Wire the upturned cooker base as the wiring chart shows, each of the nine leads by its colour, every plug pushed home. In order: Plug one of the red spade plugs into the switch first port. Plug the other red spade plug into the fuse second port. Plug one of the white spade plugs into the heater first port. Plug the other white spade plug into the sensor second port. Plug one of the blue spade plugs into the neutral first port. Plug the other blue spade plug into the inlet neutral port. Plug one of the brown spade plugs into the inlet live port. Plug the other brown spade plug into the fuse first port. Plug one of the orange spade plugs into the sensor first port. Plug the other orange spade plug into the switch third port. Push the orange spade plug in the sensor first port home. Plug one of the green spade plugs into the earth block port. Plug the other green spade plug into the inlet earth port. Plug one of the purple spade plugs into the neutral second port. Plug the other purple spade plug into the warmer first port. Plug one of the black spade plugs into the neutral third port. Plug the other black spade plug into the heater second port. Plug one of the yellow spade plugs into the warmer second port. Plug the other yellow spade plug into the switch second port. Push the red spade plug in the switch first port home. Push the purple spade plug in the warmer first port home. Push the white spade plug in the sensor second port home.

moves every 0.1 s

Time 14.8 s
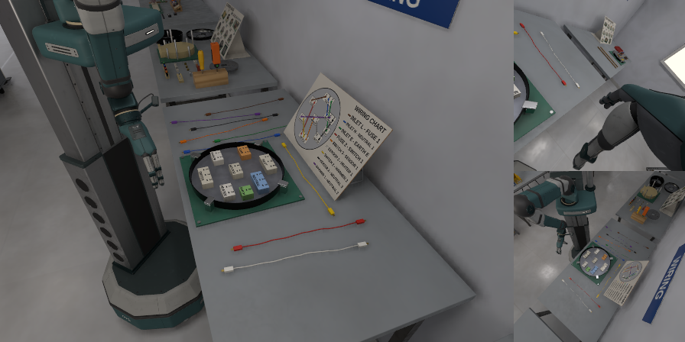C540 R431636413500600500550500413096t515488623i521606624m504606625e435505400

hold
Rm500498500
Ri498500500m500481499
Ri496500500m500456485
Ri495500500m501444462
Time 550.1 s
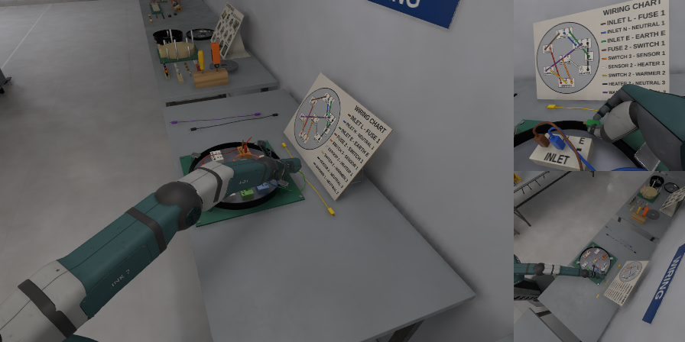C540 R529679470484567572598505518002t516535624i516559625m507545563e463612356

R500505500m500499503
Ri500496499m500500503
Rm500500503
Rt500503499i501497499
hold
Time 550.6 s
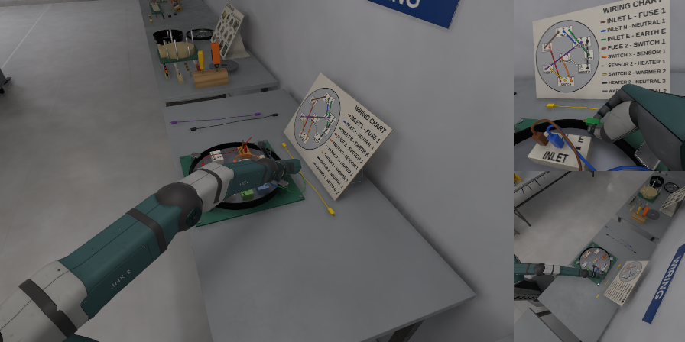C540 R529680470484567572598505518002t516535624i516559625m507544567e463613356

Rm500500501
hold
Ri500497499m500500501
R500499500t500505499i500495499m500500501
R500491500t500511497i501489497
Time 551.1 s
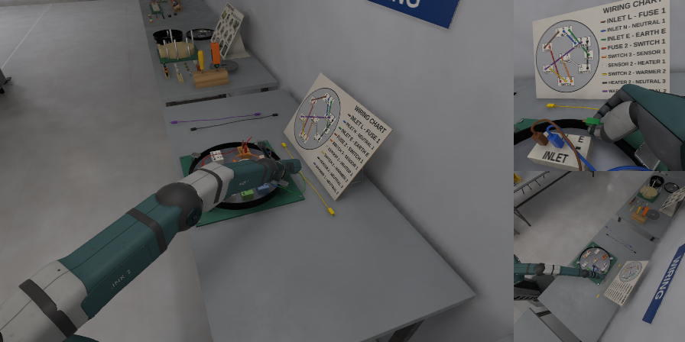C540 R529680470484567572598505518002t516534624i516559625m507544568e463613356

R500482500500499499500t501518494i503483493m500500499
R497473500498496496500t502519493i504481492m500500497
R494469500494492491500t502519493
R488474500489485483500m500500497
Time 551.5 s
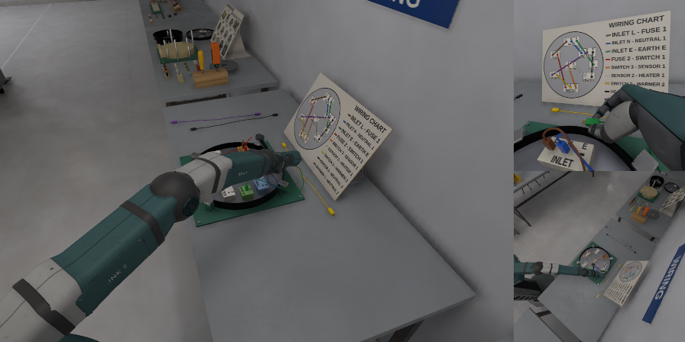C540 R528670470484571569597500523000t515536624i519557625m507544566e463604356

R484482499484478475500m500500497
R482488498481474470500m500501498
R483489498480473469500
R484490498480472468500
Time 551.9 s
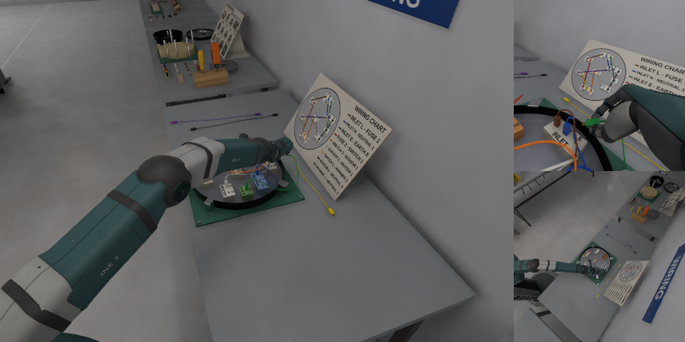C540 R522665468496589545578474557000t513536624i520557625m507545563e460594356

R485490498481472468500
R487492497481473468500
R489492496481473468500
R490492497481473467500
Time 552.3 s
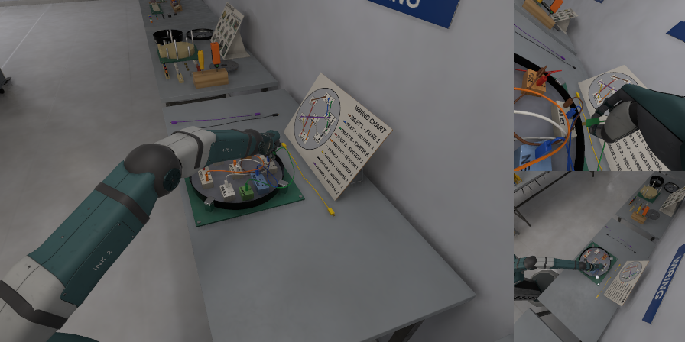C540 R518662466526593524535468588000t513536624i520557625m507545563e456587356

R491493498482473468500
R492495499483474469500
R494499499484476471500
R495510499488482479500
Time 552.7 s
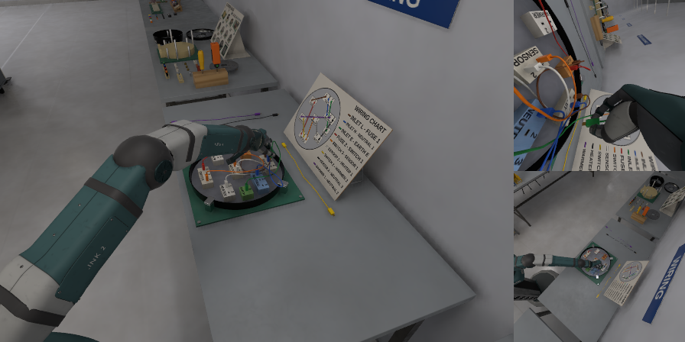C540 R516659465558579518489486598000t513536624i520557625m507545563e453584356

R497522500493490488500
R499530501497496495500
R501529503
R501519508500499499500
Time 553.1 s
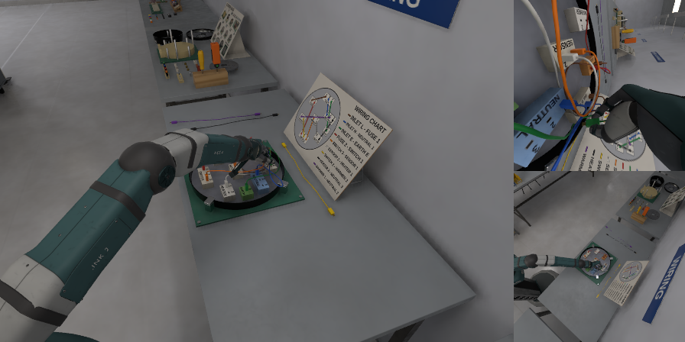C540 R516669465565574519478494597000t513536624i520557625m507545563e454590358

R501510513
R501503514
R501501511
R500499506
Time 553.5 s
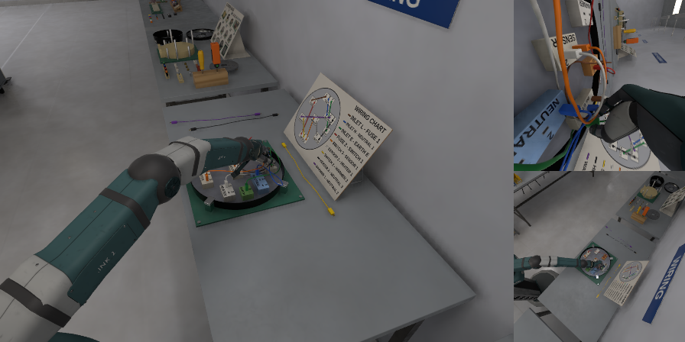C540 R516672470565573519477494597000t513536624i520557625m507545563e454598360

hold
R499500501500500500500
hold
hold
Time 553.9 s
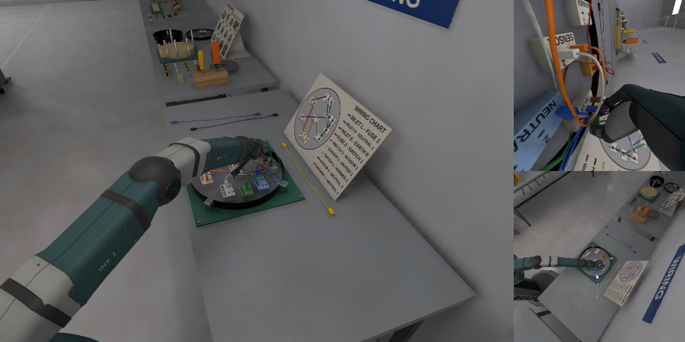C540 R516672471565574520477494597000t513536624i520557625m507545563e454599360

hold
Rt504516495i498484494m500500499
Rt504512496i498488495
Rt504509498i499491497
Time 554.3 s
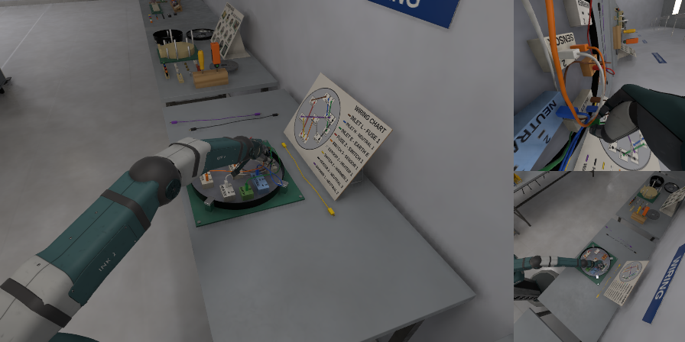C540 R516672471565573520477494597001t513536624i516558625m507545563e454599360

Rt503508498i501492498
Rt502507498i501493498
Rt501507498i500494498m500500501
Ri501492498m500499502
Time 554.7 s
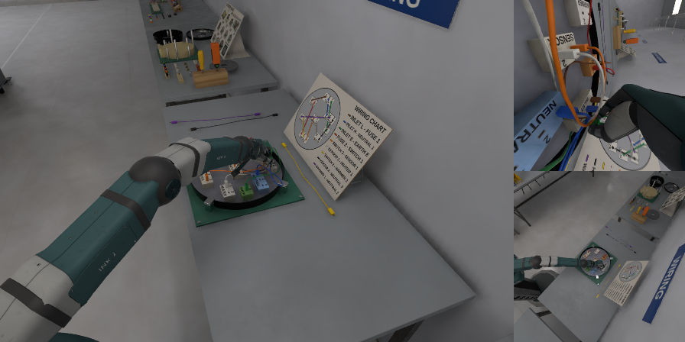C540 R516672471565573520477494597002t514535624i516558626m507545563e454599360

Rt502513496i502488496
Rt503516495i503484494m500500501
Rt502517495m500501499
Ri502484494
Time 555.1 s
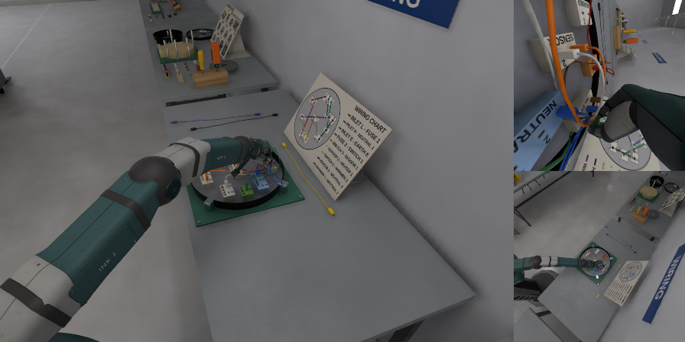C540 R516672471565573520477494597001t514535624i517558626m507545564e454599360

hold
hold
R502497500
R505493501
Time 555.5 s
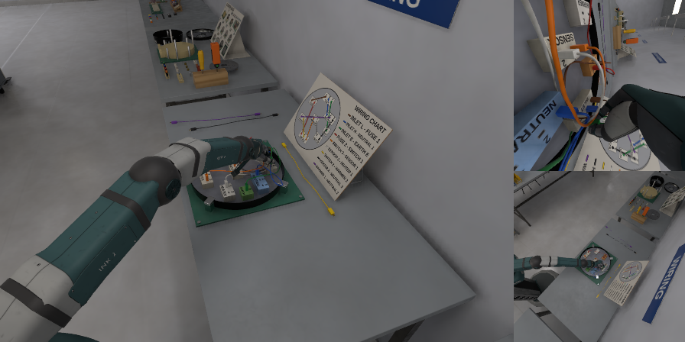C540 R516671471565573520477494597001t514536625i516558626m507545563e454599360

R508486502500501500500
R509480503
R507480502
R505485501
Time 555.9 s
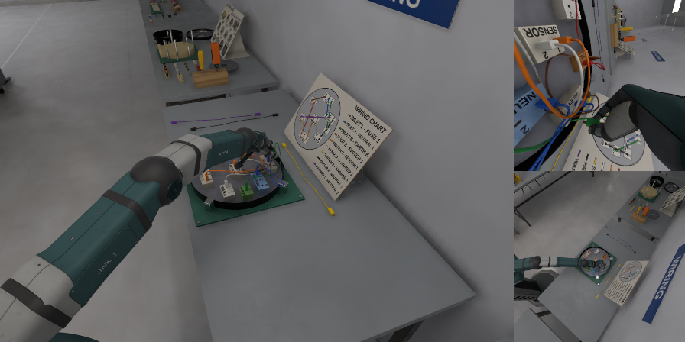C540 R519665472565574519478494597001t514536625i516558626m507545563e455599360

R503492500
R501497500
hold
hold
hold
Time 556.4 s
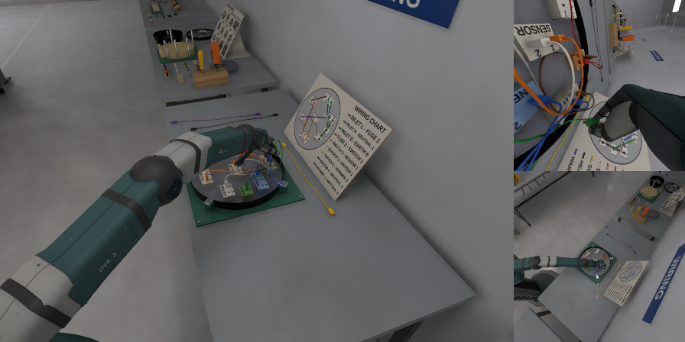C540 R520663472565573519478494597001t514536625i516558626m507545563e455598360

R503507500503503502500
R506513500505505505500
R506519500504504504500
R503518500502502502500
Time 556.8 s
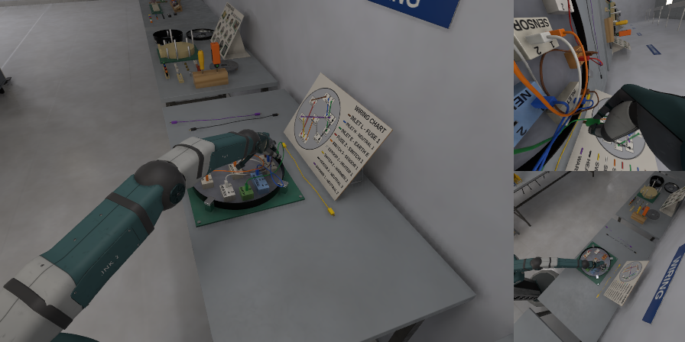C540 R522667472563575519484489598001t514536625i516558626m507545563e456602360

R498516499
R494512499
R490507499500499500500
R489503498
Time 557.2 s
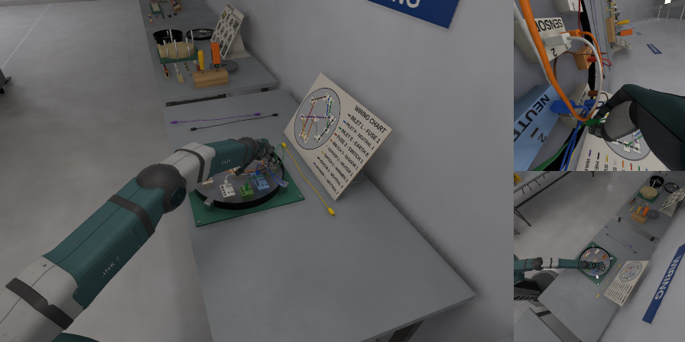C540 R520672472562576519484488598001t514536625i516558626m507545563e456603360

R489500497500499500500
R490500497500499500500
hold
hold
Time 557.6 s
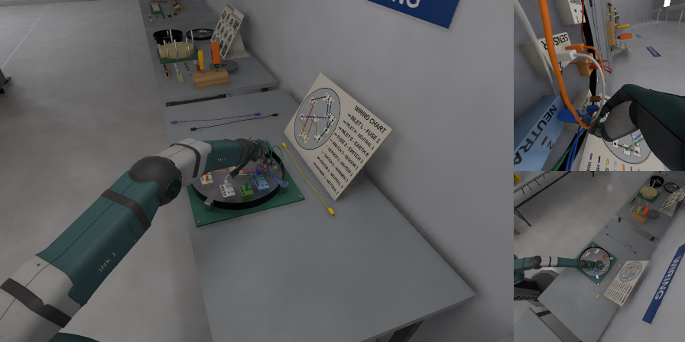C540 R516672471562576520482488598001t514536625i516558626m507545563e454598360

hold
hold
R499500500
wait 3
R500501500498500501500
R500502501497500501500
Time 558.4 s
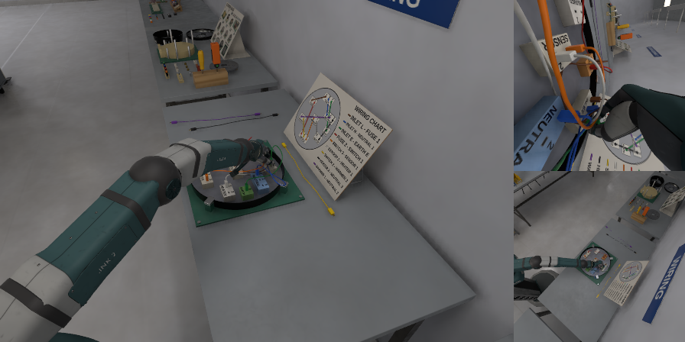C540 R516673471562576520482489598001t514536625i516558626m507545563e454599360

R500504501498500501500
R500505501
hold
hold
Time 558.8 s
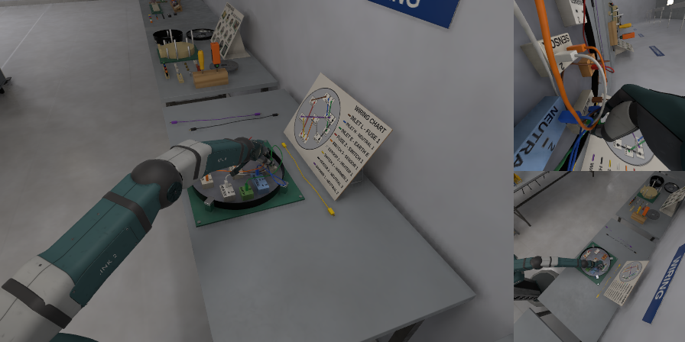C540 R516673471561577519482490598001t513536624i516558626m507545563e454601361

hold
hold
hold
R500503499500501501500t504522492i504479491
R500504499501501501500t504523491i504477490
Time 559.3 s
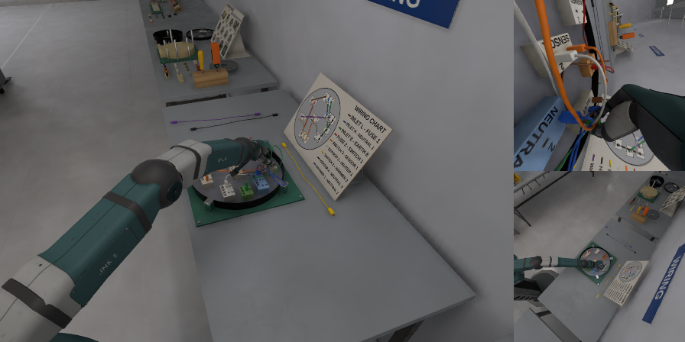C540 R516674471561577519483490598000t513536624i516558626m507545563e454601361

R501505499501502502500t505523491
R501506499501502502500
R501508499501502502500
R500509499501502502500
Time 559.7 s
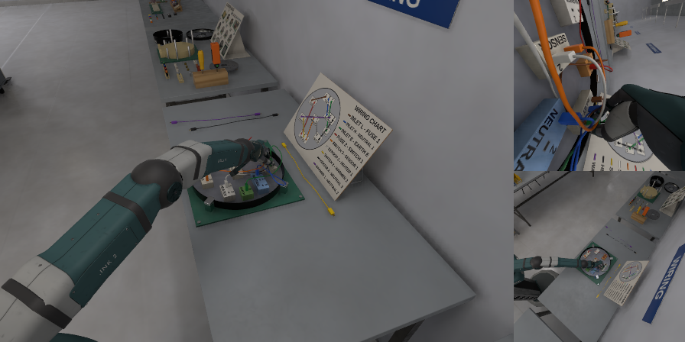C540 R516674471559578519485487598000t512537624i518558626m507545563e455601360

R501510499
R501511499500501501500
hold
hold
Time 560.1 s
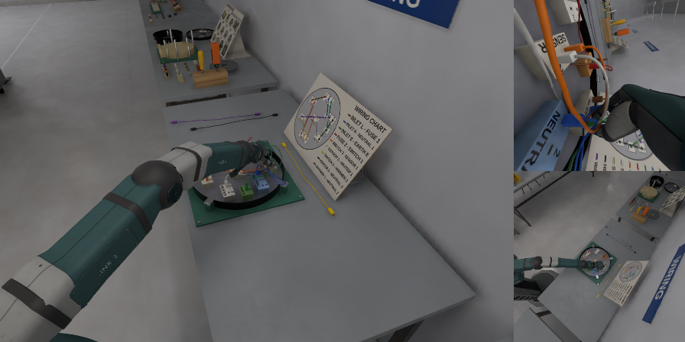C540 R516675471559578520487485598000t509538623i519558626m507545563e455601361

hold
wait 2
R501505499t507518493i501479491
R500503500t507508497i500488495m500499504
R500503500t506497501i499500499m499499508
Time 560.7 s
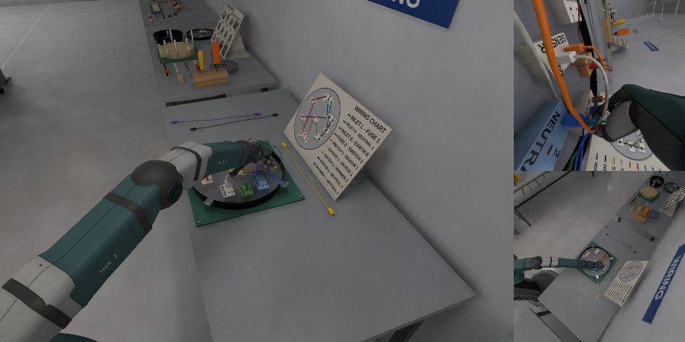C540 R516675471558579520487485598000t510538623i519558626m507545564e455601360

R500501500498499500500t505493501i498505500m499500508
R500495501491495497500t506494501i498506500m500500506
R500487503485491495500t504495500i498506500m500500504
R500485502488493496500t501498500i497506500m500499503
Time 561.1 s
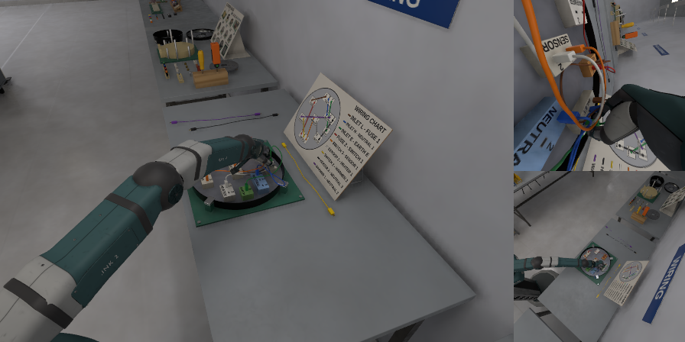C540 R516673471560579515481496598007t516531624i516561625m506544573e454603361

R500488500495497498500
Rt499501500i498503500
R500498500
hold
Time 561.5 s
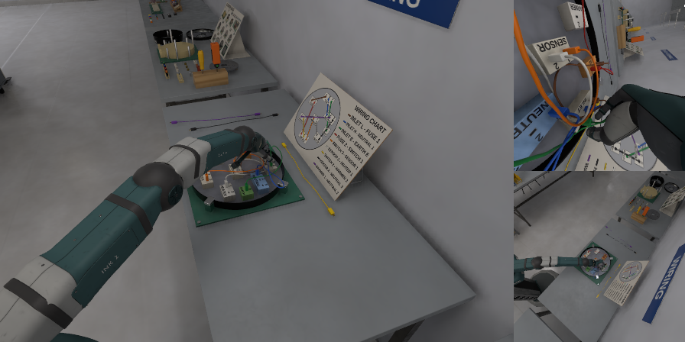C540 R516670471561578513478501597009t515530624i515565625m506543574e454603361

Ri499500500
Rt500505500i500497500
Ri500496500
Ri500496500
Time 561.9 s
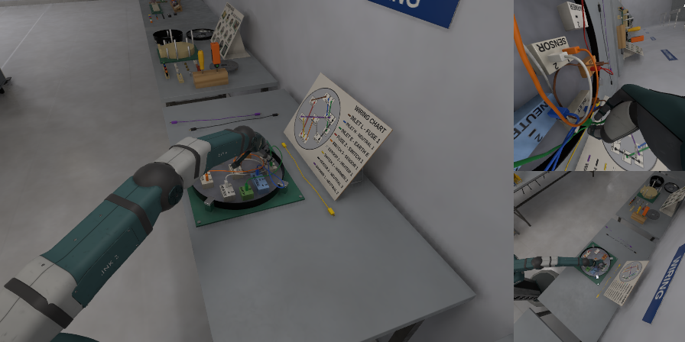C540 R516670471561578513478501598003t515534624i515562625m506543574e454603361

Rt500504500i501496500
Rt500504500i501496500
Rt500504500i501496500
Rt500504500i500496500
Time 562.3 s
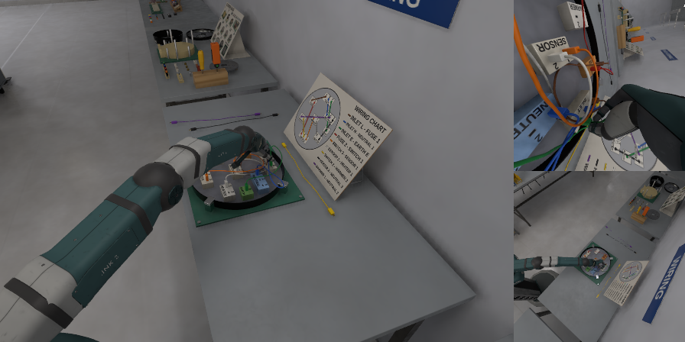C540 R516670471561578513478501598000t515538624i516557625m506543574e454603361

Rt500504500i500496500
Rt500505500i500496500
Rt500506500i501495500
Rt500506499i501494499
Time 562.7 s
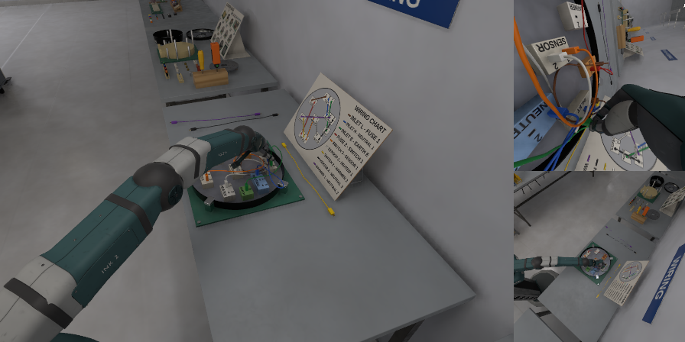C540 R516669471561578513478501597000t515541625i516555626m506543574e454603361

Rt500507499i501493498
Rt500505499i500496499
Rt501508497i501491497m500500499
Rt502514495i503484495m500500497
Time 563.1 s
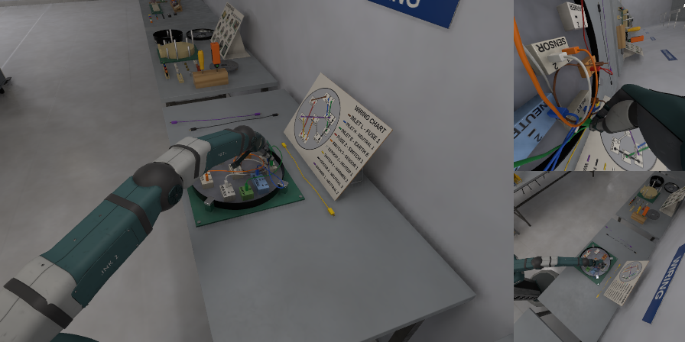C540 R516669471561578513478501598000t515542625i516554626m506543574e454603361

Rt501518494i503482493
Rt501518494m500500497
Rm500500497
Ri494490496m500500497
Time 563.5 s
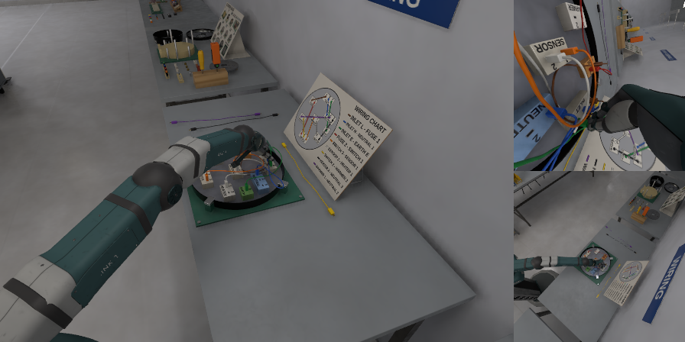C540 R516669472561578513478501597000t517540626i524546624m506544570e454603361

Rt499522493i495489495m500500497
Rm500500497
Ri500486493m500500497
Rm500500497
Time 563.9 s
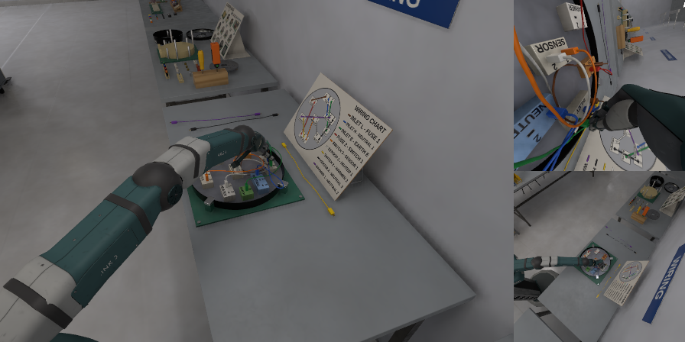C540 R516669471561578513478501598000t514542626i519550625m506544566e454603361

R501505499500500500500i498485493m500500497
R501506499501500499500
R500508498m500501498
R500510498
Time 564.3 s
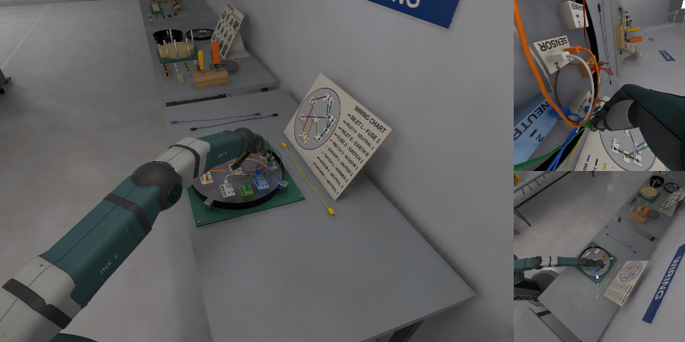C540 R516670471562577515478500597000t512542626i518551625m506544564e454603361

R500512498m500501498
R501512498
hold
hold
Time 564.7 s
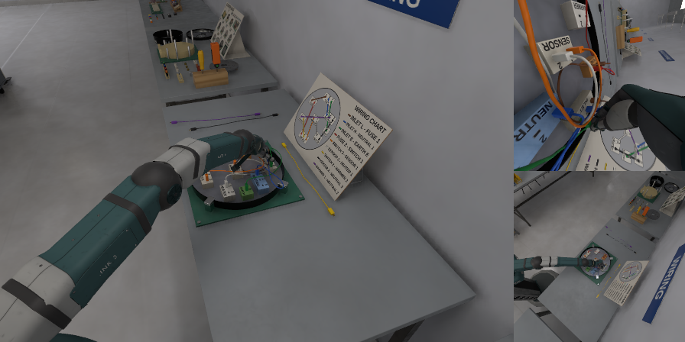C540 R516671471562577515478499597000t512542626i518551625m506545563e454603361

hold
hold
hold
R501508499t504517494i502485494m501500500
R501505499t503507498i500495498m500500502
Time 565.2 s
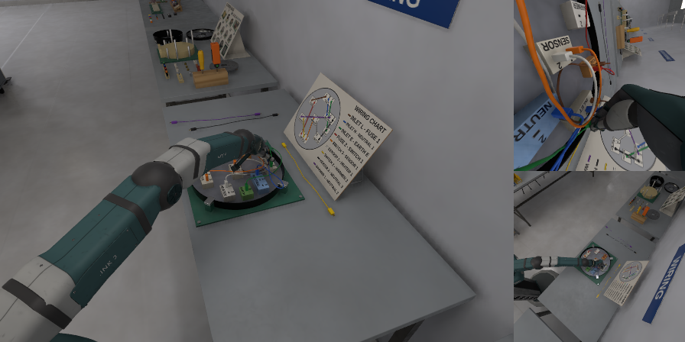C540 R516671471562577515478499597000t513542626i519550625m507545563e454603361

R501503499t503492499i498510500m500499505
R501503499t502485499i497517500m500499508
R501502500t505483498i497517499
R500500500t503485498i498515499m500501504
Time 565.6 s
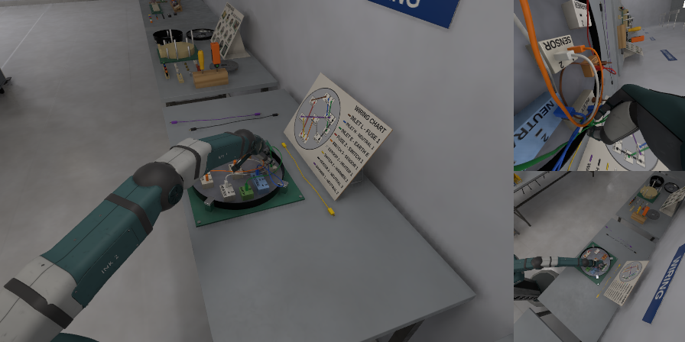C540 R516671471562578514478500598011t515529624i516565625m507544571e454603361

Rt501494499i498510499m500500502
R499497500t499500501m500500502
R497496501t499502501i499504501
R493491500i499502501m500500502
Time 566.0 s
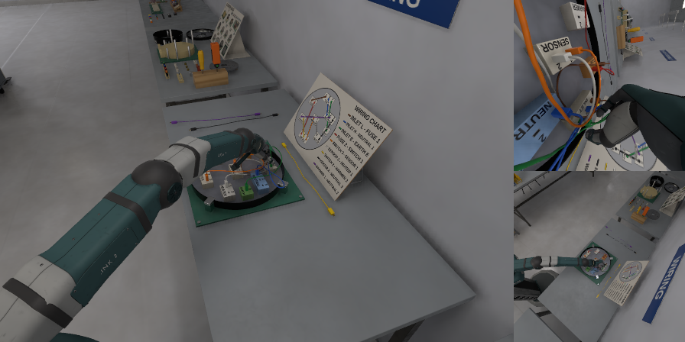C540 R515670471561578514478500597017t515526624i514572624m507544573e454602361

R486482498501500501500i500500501
R483473497502501503500i500498501m500499501
R489471495505507509500i500497501
R500475494508515516500i501496500
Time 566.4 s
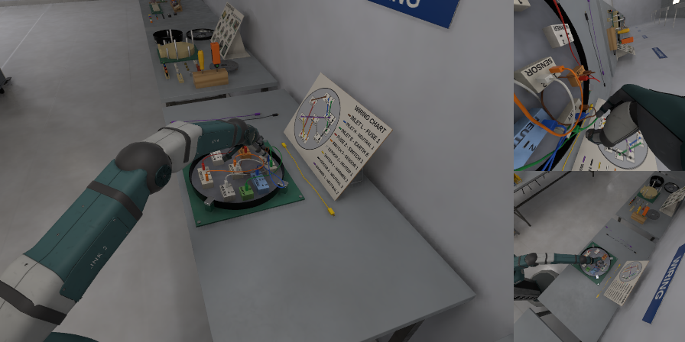C540 R510660470556582515484493598016t515526624i514571626m507543574e452590359

R510481493512521521500i501496500
R515485494513523522500
R515489495512519518500i500498500
R512493496509514513500
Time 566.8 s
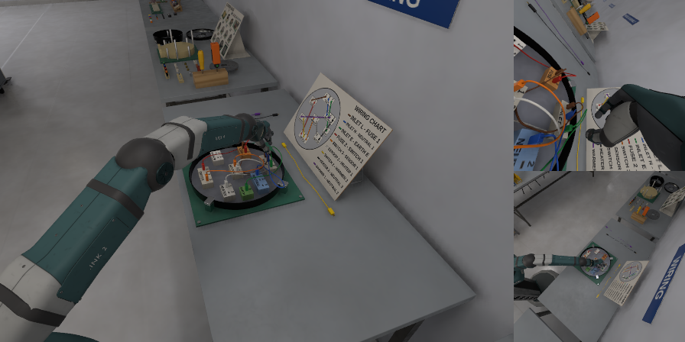C540 R515655467536592517517476596014t515526624i515567626m507543574e454586356

R506497498505508507500
hold
hold
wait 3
R500500500 B500500501
